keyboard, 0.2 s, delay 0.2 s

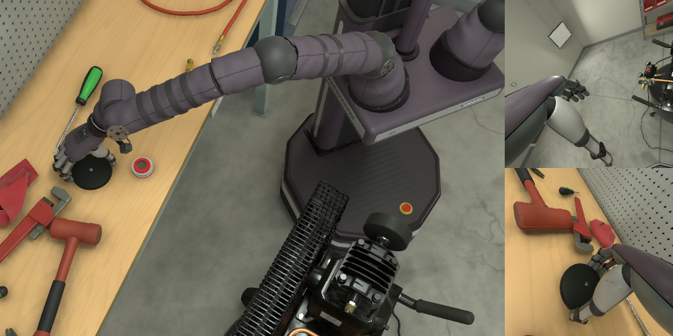R -353 1331 698, 0 100 0, -92 0 -40, 93, tips 15 -9 140, 21 99 141, 4 99 140, -13 93 136, -27 96 121. L 598 874 601, 0 100 0, -41 0 91, 114, tips 15 24 137, 21 -109 141, 4 -109 141, -13 -110 136, -28 -111 118. Camera 1345, 3 88 47, 100 -3 0

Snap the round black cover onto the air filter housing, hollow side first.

R> d11 r30 s7 k2 e1 j2 x15
